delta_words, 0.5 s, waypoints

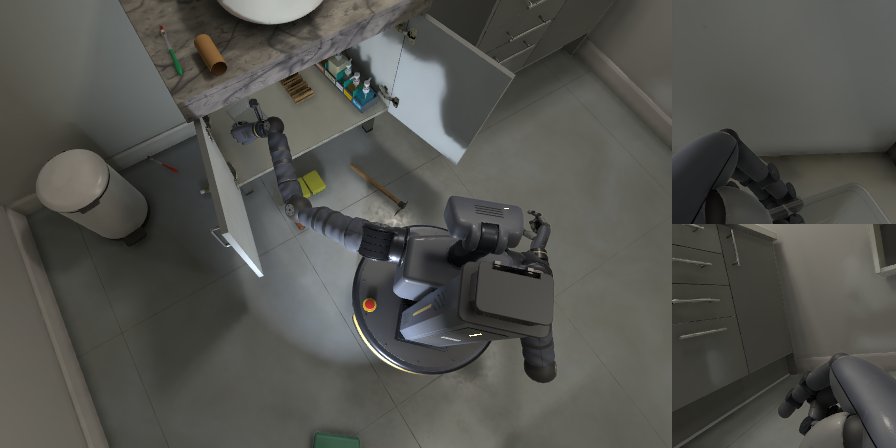R 726 1336 498, -32 45 83, 70 -47 53, 22, tips 14 22 124, 15 73 125, 6 44 74, -10 40 66, -21 39 59. L -369 1300 868, -36 62 70, 84 -12 53, 0, tips 16 -37 124, 21 -51 126, 5 -50 124, -13 -47 122, -27 -49 109. Base. Camera 1621, 1 94 33, 100 -1 0

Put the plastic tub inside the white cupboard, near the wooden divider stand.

R right 0 close 1t500500500i500500500m500499500r500500500l500500500 L left 37 down 35 away 5 ccw 2 open 1t500491497i499507498m499501500r500501499l500500500 B500500500
